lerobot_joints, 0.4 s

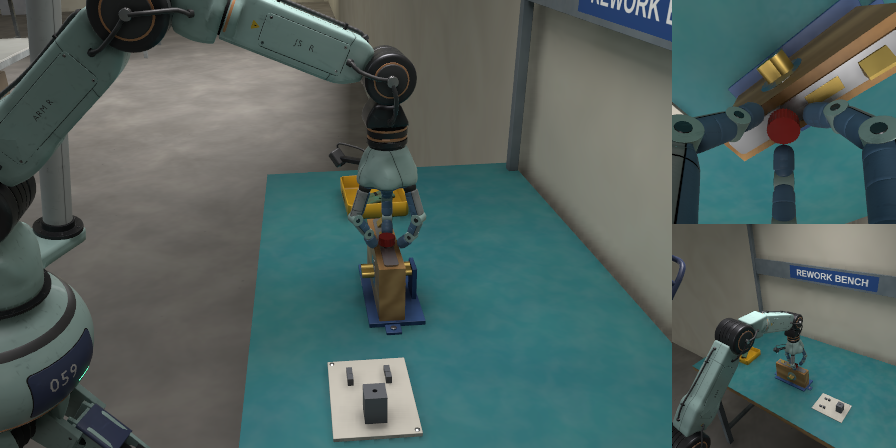R joints -23 30 74 -5 66 -21, 524 216 124, 1 0 -100, 71 71 0, 36, tips 0 -26 146, 22 13 146, -22 13 146. Torso joints 174. Base. Camera 747 -661 577, -30 85 -43, 95 32 -3
{"j1.pos": -22.6, "j2.pos": 29.8, "j3.pos": 74.3, "j4.pos": -5.0, "j5.pos": 65.6, "j6.pos": -20.8, "grip.pos": 25, "thumb_x.pos": 0.0, "thumb_y.pos": -26.0, "thumb_z.pos": 146.1, "index_x.pos": 22.1, "index_y.pos": 12.7, "index_z.pos": 146.3, "middle_x.pos": -22.5, "middle_y.pos": 12.9, "middle_z.pos": 146.3, "t1.pos": 174.1, "forward.pos": 0.0, "left.pos": 0.0, "turn_left.pos": 0.0}

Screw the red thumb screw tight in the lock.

{"j1.pos": -22.6, "j2.pos": 29.8, "j3.pos": 74.3, "j4.pos": -4.9, "j5.pos": 65.5, "j6.pos": -26.0, "grip.pos": 24, "thumb_x.pos": 0.0, "thumb_y.pos": -24.0, "thumb_z.pos": 146.1, "index_x.pos": 20.1, "index_y.pos": 11.8, "index_z.pos": 146.2, "middle_x.pos": -20.5, "middle_y.pos": 12.0, "middle_z.pos": 146.2, "t1.pos": 174.1, "forward.pos": 0.0, "left.pos": 0.0, "turn_left.pos": 0.0}
